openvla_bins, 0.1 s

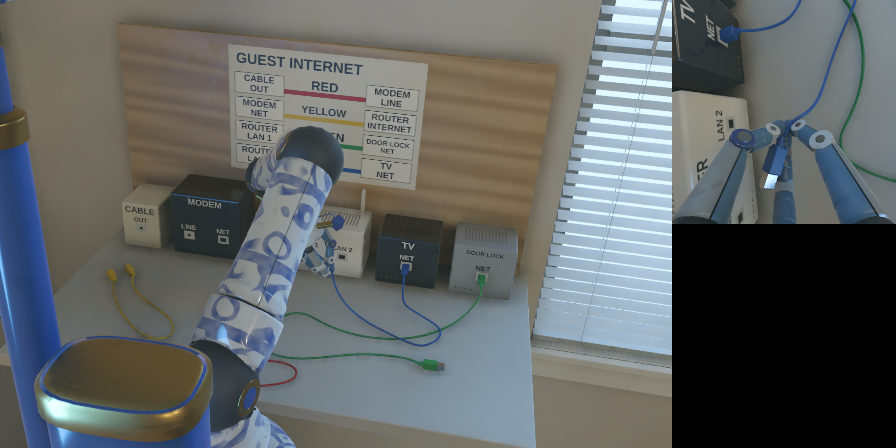R -19 92 1476, 45 72 54, -68 66 -31, 0, tips 0 -5 147, 5 3 149, -5 3 149. Base. Camera 848, 4 -88 -47

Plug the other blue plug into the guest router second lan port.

125 133 129 130 119 150 86 128 128 128 128 128 128 128 128 128 128 128 128
